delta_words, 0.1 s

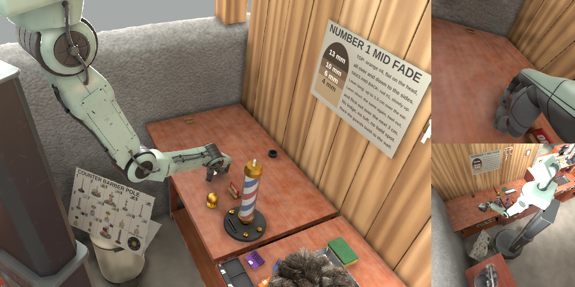R 44 1063 1063, -10 99 5, 49 1 87, 12, tips 23 34 128, 23 77 131, 8 53 78, -14 50 70. Base. Camera 1836, 3 64 77, 100 -5 0

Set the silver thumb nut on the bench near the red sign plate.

R down 12 near 1 tipaway 0 close 3t500502499i501496498m500500501r500500500 B500500500
